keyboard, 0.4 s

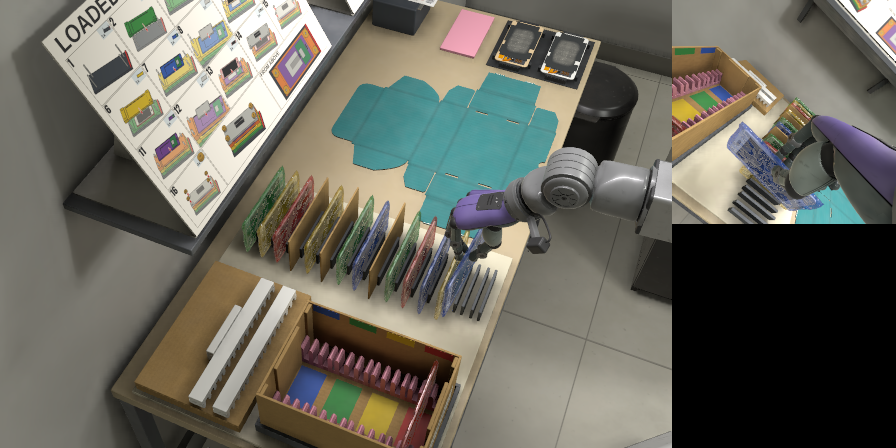R 205 1006 766, 0 100 1, -94 0 35, 4, tips 16 40 121, 23 60 122, 6 57 123, -8 28 66, -17 31 57. Base. Camera 1205, 0 77 63, 100 0 0

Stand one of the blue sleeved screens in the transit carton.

> a69 r21 s47 q1 x4 thumb 0 -1 0
